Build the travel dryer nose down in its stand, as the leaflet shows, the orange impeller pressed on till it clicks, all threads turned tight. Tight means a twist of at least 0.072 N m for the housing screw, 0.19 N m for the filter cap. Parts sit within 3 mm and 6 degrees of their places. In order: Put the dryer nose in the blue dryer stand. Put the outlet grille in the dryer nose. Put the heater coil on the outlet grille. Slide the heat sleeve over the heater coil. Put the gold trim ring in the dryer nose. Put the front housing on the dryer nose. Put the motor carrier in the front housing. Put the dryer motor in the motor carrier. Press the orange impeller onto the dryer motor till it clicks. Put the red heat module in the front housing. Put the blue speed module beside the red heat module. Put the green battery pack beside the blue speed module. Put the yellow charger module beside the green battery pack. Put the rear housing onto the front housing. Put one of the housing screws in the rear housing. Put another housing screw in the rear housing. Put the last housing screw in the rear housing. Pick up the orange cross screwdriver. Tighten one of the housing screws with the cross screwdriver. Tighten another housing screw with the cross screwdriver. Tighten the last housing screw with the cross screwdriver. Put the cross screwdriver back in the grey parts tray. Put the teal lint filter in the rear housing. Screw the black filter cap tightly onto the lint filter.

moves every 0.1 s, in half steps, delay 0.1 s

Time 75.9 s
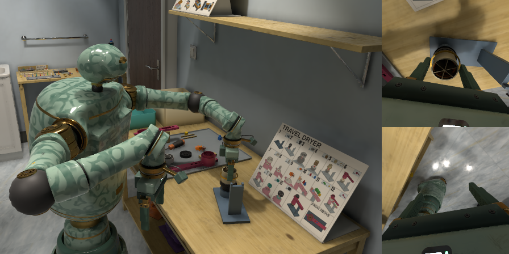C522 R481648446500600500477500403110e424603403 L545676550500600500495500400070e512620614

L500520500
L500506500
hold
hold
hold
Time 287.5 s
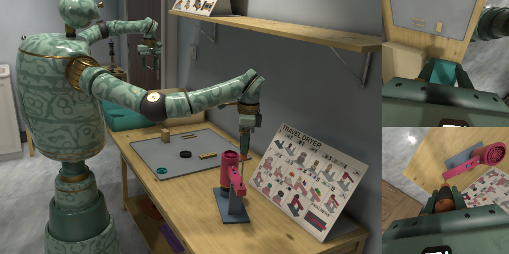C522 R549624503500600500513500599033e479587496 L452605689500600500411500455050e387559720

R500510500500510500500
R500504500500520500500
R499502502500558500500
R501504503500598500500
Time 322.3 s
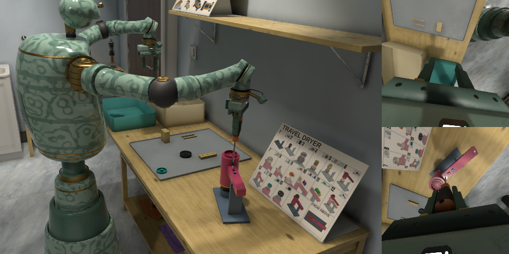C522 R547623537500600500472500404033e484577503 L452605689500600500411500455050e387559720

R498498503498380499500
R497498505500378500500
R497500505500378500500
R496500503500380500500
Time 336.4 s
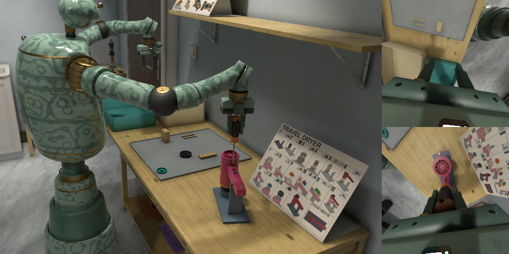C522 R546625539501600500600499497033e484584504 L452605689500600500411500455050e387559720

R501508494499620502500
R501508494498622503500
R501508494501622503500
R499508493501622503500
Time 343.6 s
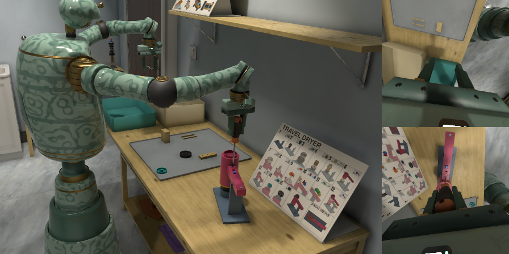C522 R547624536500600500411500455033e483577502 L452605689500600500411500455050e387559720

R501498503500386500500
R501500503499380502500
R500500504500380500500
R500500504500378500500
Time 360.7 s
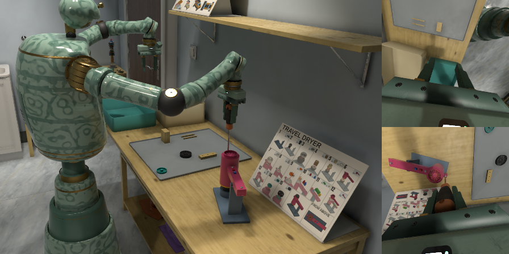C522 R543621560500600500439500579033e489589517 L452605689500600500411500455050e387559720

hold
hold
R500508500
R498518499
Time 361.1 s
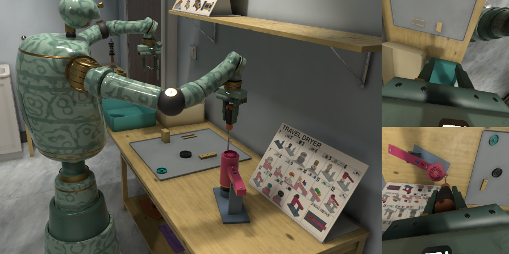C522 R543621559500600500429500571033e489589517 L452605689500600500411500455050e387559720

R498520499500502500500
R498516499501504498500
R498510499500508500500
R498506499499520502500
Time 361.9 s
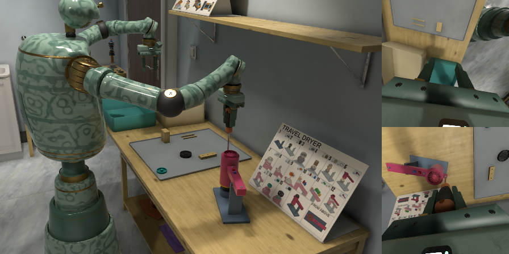C522 R543624560500600501471499596033e489588516 L452605689500600500411500455050e387559720

R499506502499620502500
R501506503499620502500
R502506501499620502500
R502506501499620502500
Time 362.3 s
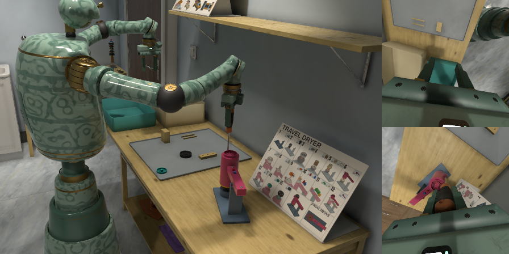C522 R543624561500600501554499584033e489584515 L452605689500600500411500455050e387559720

R503506499499620502500
R503506499497622501500
R503506499499620502500
R504506497499620502500
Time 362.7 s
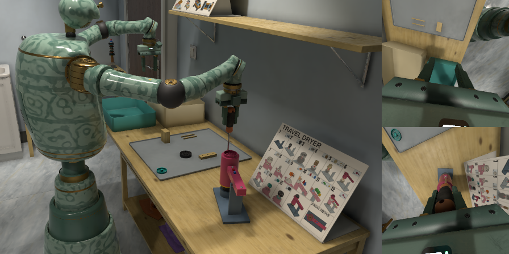C522 R544624561501600500599499515033e489580515 L452605689500600500411500455050e387559720

R503506495499620502500
R503506495499620502500
R503506495499620502500
R501506494499622502500
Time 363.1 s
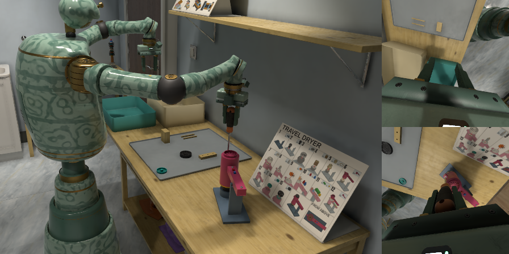C522 R544625561501600501576500435033e489577514 L452605689500600500411500455050e387559720

R501506494499622502500
R499506493499620502500
R499506493501620503500
R498506495501620503500
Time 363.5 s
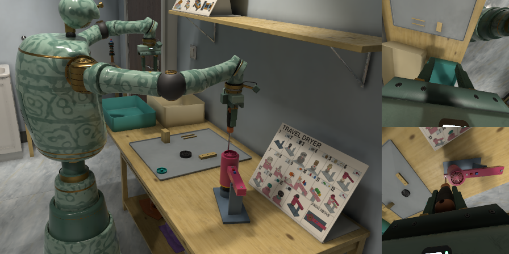C522 R545625560501600500511500401033e489574514 L452605689500600500411500455050e387559720

R497506494499620502500
R496506495499612502500
R497506496499572502500
R499506497499530502500
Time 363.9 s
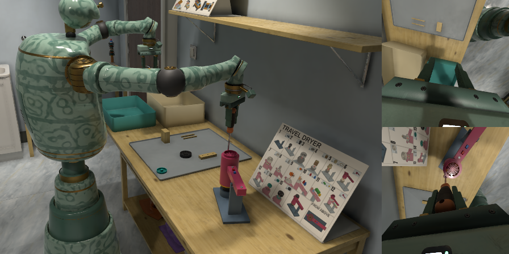C522 R545625559500600500429500430033e489571513 L452605689500600500411500455050e387559720

hold
hold
R498498499500502500500
R498492499500496500500
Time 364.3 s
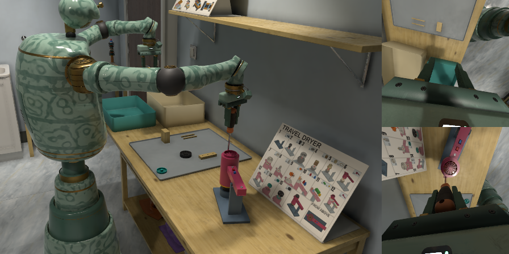C522 R545625559500600500424500435033e489571513 L452605689500600500411500455050e387559720

R500490500500454500500
R501492503500408500500
R500496504500384500500
R500500504500380500500
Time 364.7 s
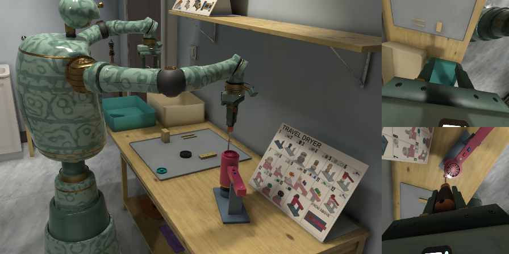C522 R545623560500600500468500405033e489572514 L452605689500600500411500455050e387559720

R498500503500380500500
R498498503498380499500
R496498503498378499500
R496498503500380500500
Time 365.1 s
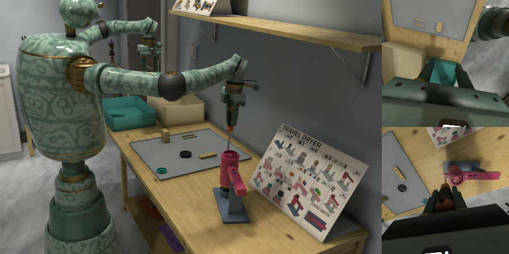C522 R545623561500600500543500410033e489575515 L452605689500600500411500455050e387559720

R496500503500380500500
R495500502500380500500
R495500502500380500500
R495498502500380500500
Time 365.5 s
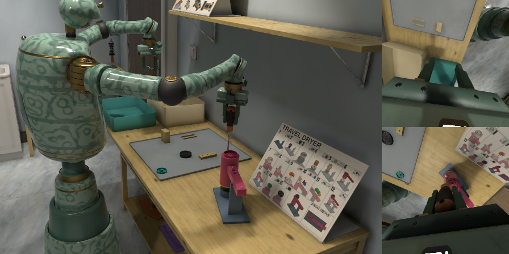C522 R544623561500600500599500485033e489580515 L452605689500600500411500455050e387559720

R494498499500380500500
R495498497500380500500e500512500
R495500497500378500500
R495498497501378498500
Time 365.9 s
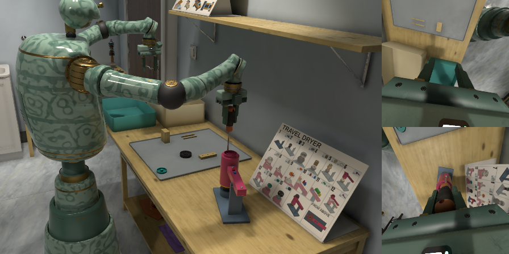C522 R543623561499600500575501566033e489583515 L452605689500600500411500455050e387559720

R497498498501378498500
R498498495498380499500
R498500495498380499500
R500500496500380500500
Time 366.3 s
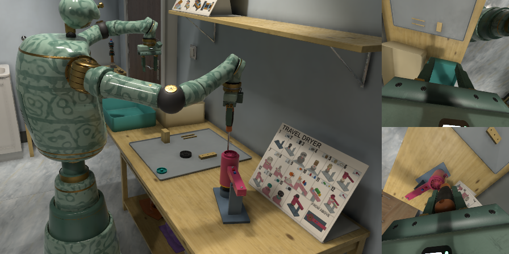C522 R543623560500600500508500600033e489586515 L452605689500600500411500455050e387559720

R500498496500378500500
R500500496500386500500
R499508497500428500500
R498514499
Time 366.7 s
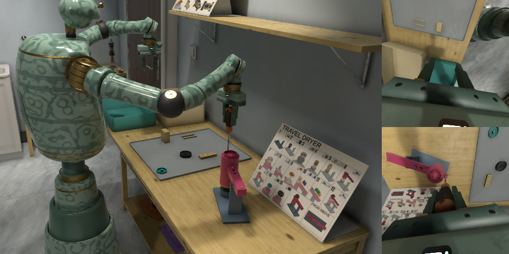C522 R543624559500600500431500572033e489592517 L452605689500600500411500455050e387559720

R500510500500504500500
R498508499500522500500
R499508502499560502500
R499506502499596502500
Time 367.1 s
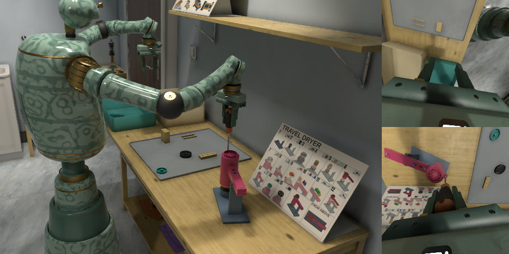C522 R543625560500600501444500583033e488591517 L452605689500600500411500455050e387559720

R499508502499616502500
R499508502500620500500
R499508502500620500500
R502508501499622502500
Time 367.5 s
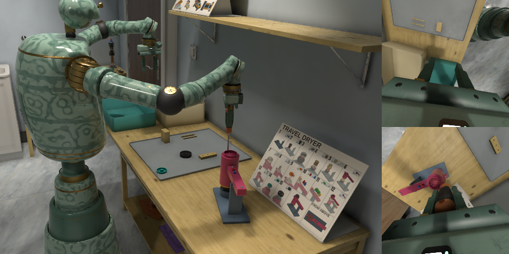C522 R542625560501600501513499599033e489588515 L452605689500600500411500455050e387559720

R503508502499622502500
R503508502499622502500
R503508499499622502500
R503508499499622502500
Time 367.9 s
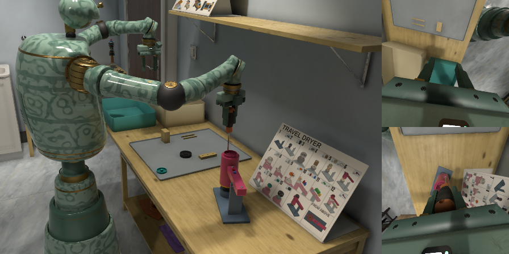C522 R543625561501600501584499555033e489584515 L452605689500600500411500455050e387559720

R504508497499620502500
R504508497499620502500
R503508495499622502500
R503508495499622502500
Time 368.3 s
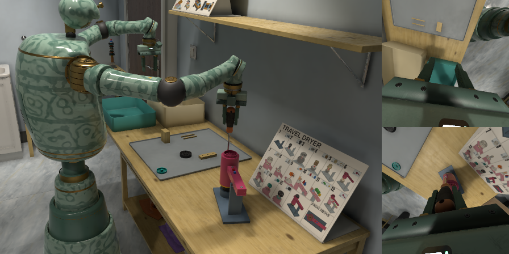C522 R544625561501600500593499463033e489579515 L452605689500600500411500455050e387559720

R503508495499622502500
R501508494501622503500
R501508494501622503500
R499508493501622503500
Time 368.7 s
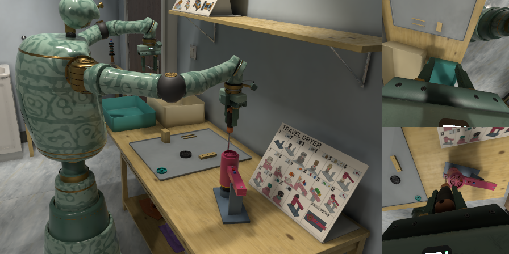C522 R545625561501600501542500409033e489577514 L452605689500600500411500455050e387559720

R499508493499620502500
R499508493499622502500
R497508494501622503500
R497508494501614503500
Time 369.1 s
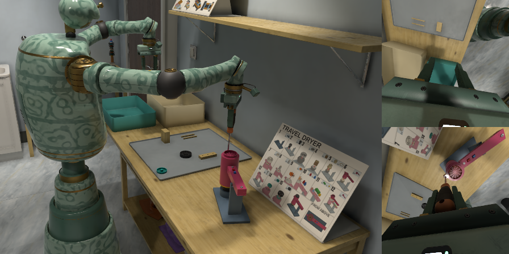C522 R545625560500600500450500414033e489572514 L452605689500600500411500455050e387559720

R497508496499574502500
R499508497499530502500
hold
hold
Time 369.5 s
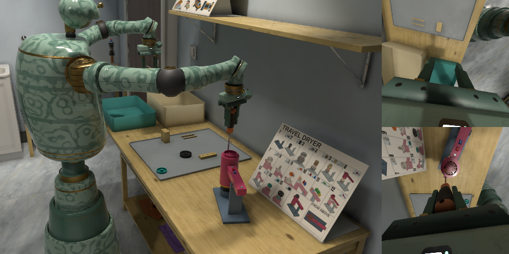C522 R545625559500600500425500434033e489571514 L452605689500600500411500455050e387559720

R499498497500504500500
R498492499500498500500
R500490500500456500500
R501492503500410500500
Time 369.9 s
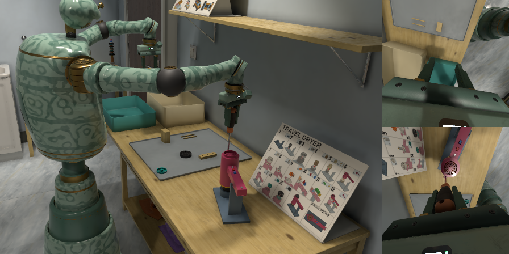C522 R545624559500600500427500431033e489571513 L452605689500600500411500455050e387559720

R500498504500386500500
R500500504500380500500
R499500502500380500500
R498498503500380500500
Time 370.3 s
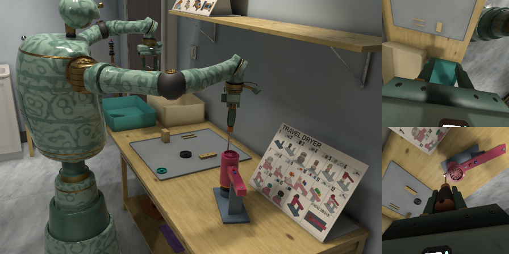C522 R545624560500600500511500401033e489575514 L452605689500600500411500455050e387559720

R496498503498378499500
R496500503498380499500
R496500503500380500500
R495498502500378500500
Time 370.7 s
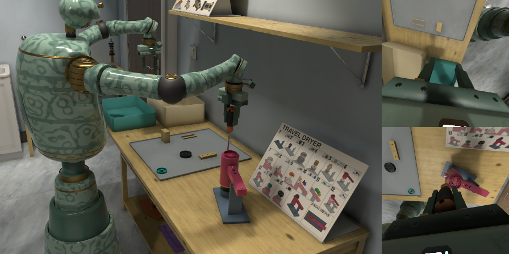C522 R544624561500600500583500445033e489579515 L452605689500600500411500455050e387559720

R495498502500378500500
R493500501500380500500
R494500499500380500500
R495500497500380500500
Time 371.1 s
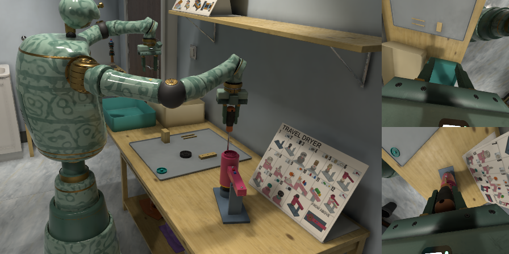C522 R543624561500600500598500518033e489582515 L452605689500600500411500455050e387559720

R497498498500380500500
R497498498501380498500
R497498496501380498500
R497500494498378499500
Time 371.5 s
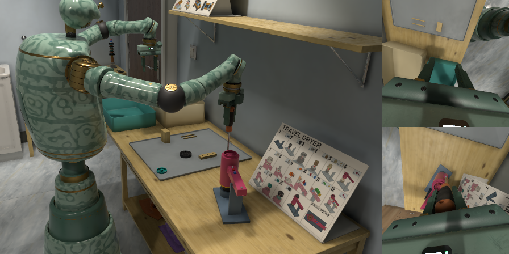C522 R543624561500600500550500587033e489586516 L452605689500600500411500455050e387559720

R497500496498380499500
R499498497500378500500
R500498496500378500500
R500500496500388500500e498512503
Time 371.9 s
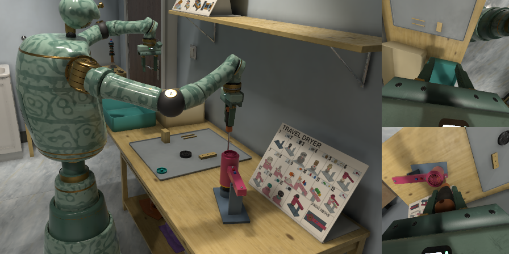C522 R543624560500600500455500589033e489591517 L452605689500600500411500455050e387559720

R499508497500428500500
R498514499
R500512500500504500500
R498508499500522500500
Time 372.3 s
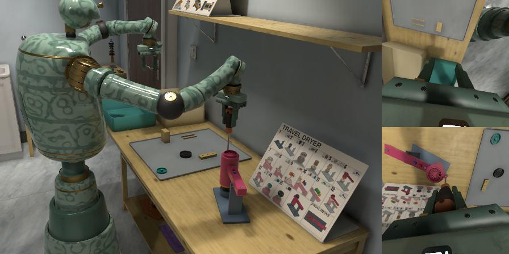C522 R543625559500600500430500571033e488592517 L452605689500600500411500455050e387559720

R499508502500560500500
R499508502499596502500
R499508502499616502500
R499508502500622500500
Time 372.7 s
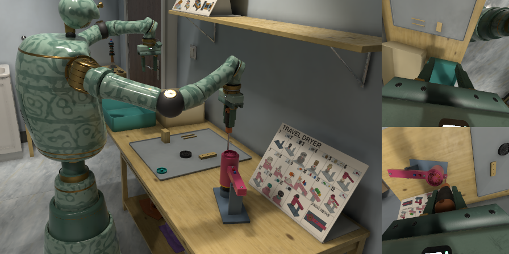C522 R542625560500600501481499598033e489589516 L452605689500600500411500455050e387559720

R501508503500622500500
R502508501499620502500
R503508502499622502500
R503508499499622502500
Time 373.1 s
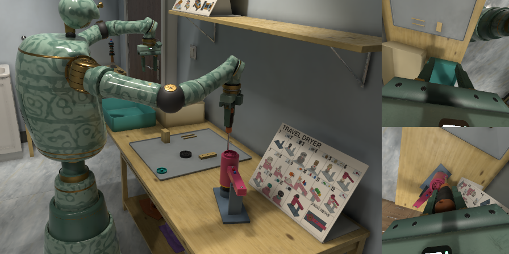C522 R543625561500600501553499585033e489586515 L452605689500600500411500455050e387559720

R503508499499622502500
R504508497499620502500
R504508497499622502500
R504508497499622502500
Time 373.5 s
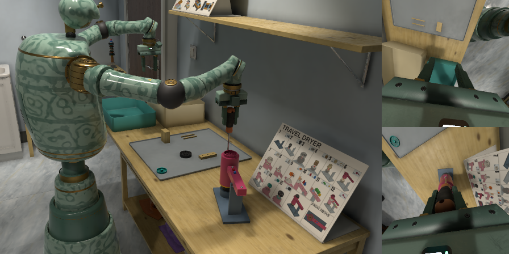C522 R543625561501600501599499516033e489582515 L452605689500600500411500455050e387559720

R504508497498622503500
R503508495498622503500
R501508494499622502500
R501506494499620502500
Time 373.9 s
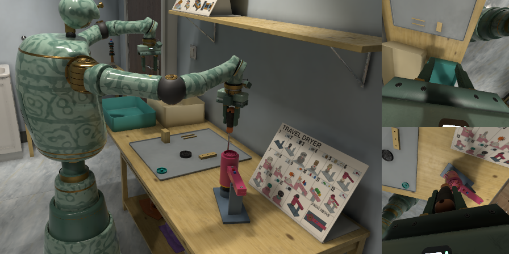C522 R544625561501600500569500428033e489578514 L452605689500600500411500455050e387559720

R499506493499622502500
R501508494501622503500
R499506493501622503500
R498506492501622503500
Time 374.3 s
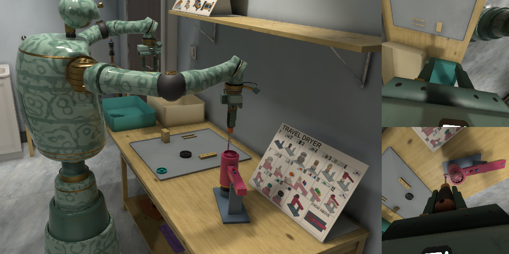C522 R545625560500600500490500401033e489574514 L452605689500600500411500455050e387559720

R497506494499620502500
R496506495499612502500
R497506496499574502500
hold
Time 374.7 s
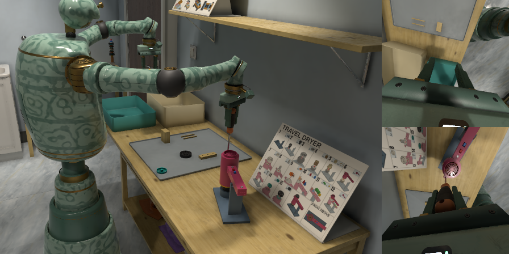C522 R544625559500600500429500430033e489572514 L452605689500600500411500455050e387559720

hold
R498506499500502500500
hold
hold
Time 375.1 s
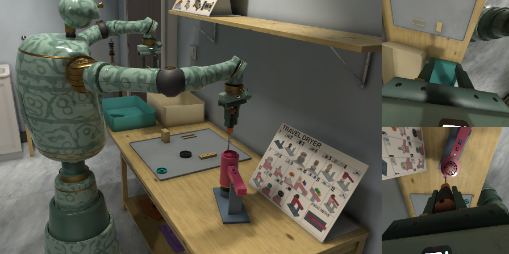C522 R544625559501600500425500434033e489571513 L452605689500600500411500455050e387559720

R499498497501504503500
R499492497499498502500
R499490502500456500500
R500492504500410500500
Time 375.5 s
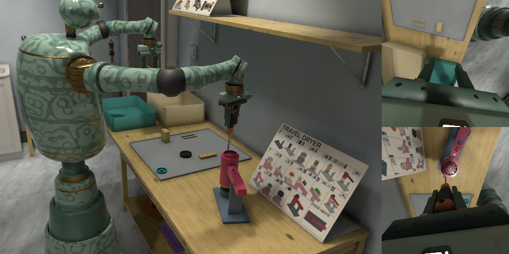C522 R545624559500600500427500431033e489571513 L452605689500600500411500455050e387559720

R500498504500386500500
R501500503500380500500
R499500502500378500500
R498498503500380500500
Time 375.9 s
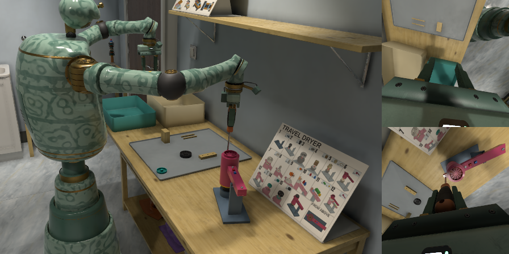C522 R545624560500600500500500400033e489574514 L452605689500600500411500455050e387559720

R497498505500380500500
R496500503500378500500
R496500503500378500500
R495498502500380500500
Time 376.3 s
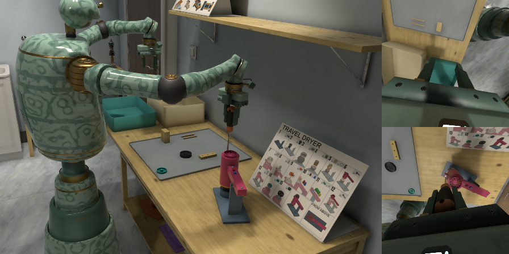C522 R544624561499600500577501436033e489578515 L452605689500600500411500455050e387559720

R495498502498380499500
R493500501501380498500
R494500499500380500500
R495498497500380500500
